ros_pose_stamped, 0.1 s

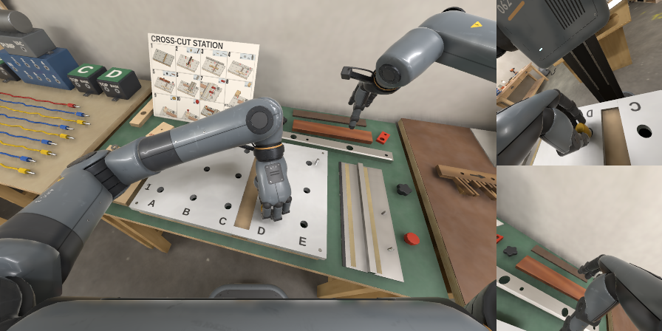R 592 -313 176, 0 -1 -100, 92 -38 0, 96, tips 17 -11 122, 29 104 124, 6 105 125, -18 106 121. L 329 -42 93, -1 0 -100, 96 26 -1, 14, tips 17 -31 123, 25 -62 125, 6 -61 124, -13 -55 121. Base. Head 0 53. Camera 124 0 535, 60 0 -80, 0 -100 0
right_pose: {position: {x: 0.5919, y: -0.3132, z: 0.1764}, orientation: {x: 0.832, y: 0.555, z: -0.004, w: 0.003}}
right_gripper: {position: 0.0960}
right_thumb: {thumb_x: 0.0169, thumb_y: -0.0115, thumb_z: 0.1223}
right_index: {index_x: 0.0288, index_y: 0.1038, index_z: 0.1243}
right_middle: {middle_x: 0.0056, middle_y: 0.1052, middle_z: 0.1246}
right_ring: {ring_x: -0.0179, ring_y: 0.1056, ring_z: 0.1211}
left_pose: {position: {x: 0.3290, y: -0.0424, z: 0.0935}, orientation: {x: -0.607, y: -0.795, z: 0.002, w: 0.005}}
left_gripper: {position: 0.0142}
left_thumb: {thumb_x: 0.0165, thumb_y: -0.0308, thumb_z: 0.1235}
left_index: {index_x: 0.0249, index_y: -0.0622, index_z: 0.1249}
left_middle: {middle_x: 0.0056, middle_y: -0.0608, middle_z: 0.1243}
left_ring: {ring_x: -0.0133, ring_y: -0.0551, ring_z: 0.1211}
base: {forward: 0.0000, left: 0.0000, turn_left: 0.000}
head: {pan: 0.001, tilt: 0.925}

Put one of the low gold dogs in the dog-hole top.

right_pose: {position: {x: 0.5919, y: -0.3131, z: 0.1765}, orientation: {x: 0.832, y: 0.555, z: -0.004, w: 0.003}}
right_thumb: {thumb_x: 0.0170, thumb_y: -0.0116, thumb_z: 0.1227}
right_index: {index_x: 0.0291, index_y: 0.1045, index_z: 0.1240}
right_middle: {middle_x: 0.0056, middle_y: 0.1050, middle_z: 0.1246}
right_ring: {ring_x: -0.0180, ring_y: 0.1058, ring_z: 0.1211}
left_pose: {position: {x: 0.3271, y: -0.0433, z: 0.0924}, orientation: {x: -0.607, y: -0.795, z: -0.002, w: 0.008}}
left_gripper: {position: 0.0000}
left_thumb: {thumb_x: 0.0205, thumb_y: -0.0488, thumb_z: 0.1185}
left_index: {index_x: 0.0239, index_y: -0.0496, index_z: 0.1208}
left_middle: {middle_x: 0.0056, middle_y: -0.0552, middle_z: 0.1219}
left_ring: {ring_x: -0.0138, ring_y: -0.0558, ring_z: 0.1212}
head: {pan: 0.004, tilt: 0.925}
